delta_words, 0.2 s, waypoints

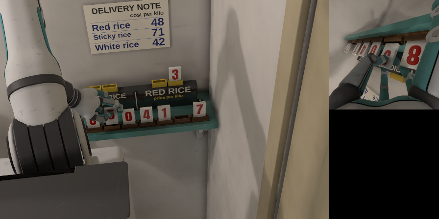R -215 830 1045, 55 73 40, -32 -26 91, 19, tips 0 1 143, 111 -36 130, 15 21 149, -15 21 150, -37 -12 146. Camera 898, -3 62 79, 100 5 0

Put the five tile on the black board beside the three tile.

R right 2 up 36 away 3 tipaway 0 close 16t500504498i500500500m496492496r503492497l500500500
